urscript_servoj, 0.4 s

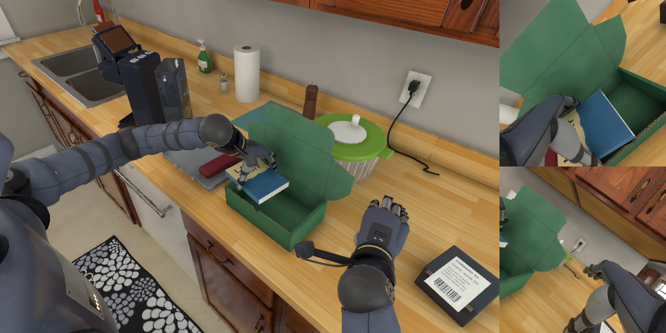R joints 53 67 -45 117 44 -41 39, 604 -249 178, 54 19 -82, 77 27 57, 96, tips 15 -12 123, 21 106 124, 4 106 125, -13 107 122, -28 104 102. L joints 72 25 -60 103 42 -98 57, 583 69 122, 2 3 -100, -100 6 -1, 96, tips 15 13 123, 21 -106 124, 4 -104 125, -12 -104 121, -27 -99 105. Torso joints 686. Base. Camera 175 -376 685, 49 57 -66, 75 -66 -1
servoj([0.9248, 1.1655, -0.7939, 2.0501, 0.7669, -0.7178, 0.6772]) # right
rq_move(0) # right
set_thumb([0.015, -0.012, 0.123]) # right
set_index([0.021, 0.106, 0.124]) # right
set_middle([0.004, 0.106, 0.125]) # right
set_ring([-0.013, 0.107, 0.122]) # right
set_little([-0.028, 0.104, 0.102]) # right
servoj([1.2593, 0.4305, -1.0537, 1.7931, 0.7362, -1.7058, 0.9929]) # left
rq_move(0) # left
set_thumb([0.015, 0.013, 0.123]) # left
set_index([0.021, -0.106, 0.124]) # left
set_middle([0.004, -0.104, 0.125]) # left
set_ring([-0.012, -0.104, 0.121]) # left
set_little([-0.027, -0.099, 0.105]) # left
set_torso([0.686])
set_base([0.000, 0.000, 0.0000])

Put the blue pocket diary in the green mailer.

servoj([0.9255, 1.1645, -0.7939, 2.0515, 0.7661, -0.7192, 0.6780]) # right
servoj([1.2974, 0.2668, -1.1077, 1.6626, 0.6520, -1.7773, 1.1363]) # left
rq_move(21) # left
set_thumb([0.014, -0.024, 0.127]) # left
set_index([0.020, -0.088, 0.129]) # left
set_middle([0.004, -0.094, 0.127]) # left
set_ring([-0.012, -0.097, 0.122]) # left
set_little([-0.028, -0.100, 0.105]) # left
set_base([0.000, 0.000, 0.0002])
